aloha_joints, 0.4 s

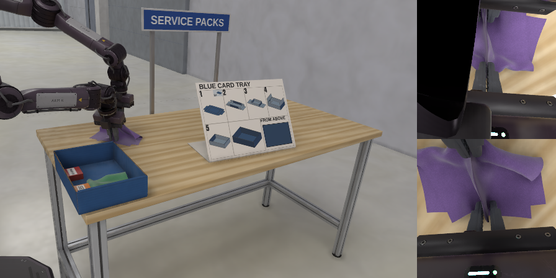R joints 14 -7 -19 70 -16 -68 -9, 539 11 18, 23 23 -95, 71 -70 0, 11. L joints 80 0 -125 42 -58 17 6, 588 75 58, 0 0 -100, -71 70 0, 2. Torso joints 864. Base. Camera 141 -1214 533, 54 76 -37, 83 -55 7
[1.392, -0.008, -2.178, 0.735, -1.010, 0.295, 0.107, 0.02, 0.253, -0.121, -0.339, 1.224, -0.285, -1.183, -0.158, 0.10, 0.864, 0.000, 0.000, 0.000]

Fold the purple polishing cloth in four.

[1.391, -0.008, -2.178, 0.734, -1.010, 0.295, 0.107, 0.00, 0.256, -0.129, -0.328, 1.209, -0.289, -1.134, -0.165, 0.10, 0.864, 0.000, 0.000, 0.000]
